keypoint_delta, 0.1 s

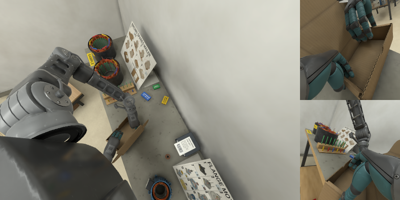R -220 839 68, 0 91 40, 40 -37 84, 89, tips 14 -17 121, 21 87 125, 4 87 126, -12 88 121. L -111 889 160, 2 100 -5, -29 5 95, 1, tips -12 -32 117, 20 -44 119, 4 -53 121, -11 -67 121. Base. Head 55 69. Camera 931, 0 93 36, 100 0 0

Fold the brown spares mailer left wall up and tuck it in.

R513498515515494523501496495t488559495i500500500m500500500r500500500 L481504479502500499500501507t529467492i500500500m500500500r499504499
